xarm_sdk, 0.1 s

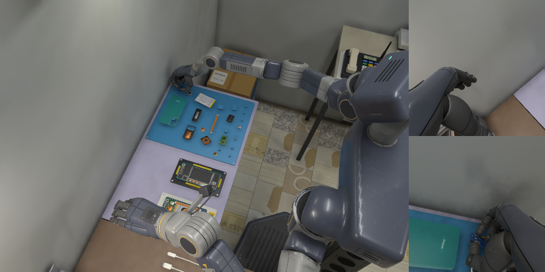R 728 -244 840, 3 27 -96, 99 -10 0, 6, tips 18 31 107, 18 61 109, 7 43 67, -10 41 60, -21 41 54. L 453 389 1158, 26 0 -97, -97 0 -26, 96, tips 15 12 123, 21 -106 124, 4 -106 125, -12 -107 122, -28 -104 102. Base. Camera 195 613 2029, 23 -50 -84, -88 -48 4
right.set_servo_cartesian([727.7, -244.2, 839.7, -179.9, -15.9, 84.2])
right.set_gripper_position(55)
right.move_thumb(18.3, 31.1, 106.6)
right.move_index(17.8, 61.2, 108.7)
right.move_middle(6.5, 43.4, 67.4)
right.move_ring(-9.8, 40.9, 60.0)
right.move_little(-21.5, 40.7, 54.4)
left.set_servo_cartesian([452.6, 389.3, 1157.5, -165.1, 0.0, -90.1])
left.set_gripper_position(850)
left.move_thumb(15.1, 12.0, 123.1)
left.move_index(21.1, -105.7, 124.2)
left.move_middle(4.0, -106.2, 125.3)
left.move_ring(-12.5, -106.9, 121.5)
left.move_little(-28.1, -104.4, 102.2)
base.move(0.0, 0.0, 0.0)

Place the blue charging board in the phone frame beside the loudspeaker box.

right.set_servo_cartesian([707.9, -227.2, 849.9, -179.4, -16.1, 85.1])
right.set_gripper_position(22)
right.move_thumb(18.0, 32.9, 105.2)
right.move_index(19.0, 57.3, 107.1)
right.move_middle(6.5, 43.4, 67.3)
right.move_ring(-9.9, 41.1, 59.8)
right.move_little(-20.8, 40.4, 53.8)
left.set_servo_cartesian([452.5, 389.2, 1157.5, -165.1, 0.0, -90.1])
base.move(-0.2, -0.1, 0.0)
